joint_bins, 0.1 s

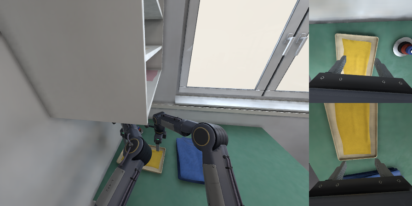R joints -15 57 8 63 -28 70 -44, 586 -39 148, 0 0 -100, 97 -25 0, 80. L joints -30 82 -90 51 65 88 53, 642 182 148, 0 0 -100, 97 -25 0, 80. Torso joints 530. Base. Camera 65 -1 770, 87 -1 -49, -1 -100 0

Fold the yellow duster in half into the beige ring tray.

done
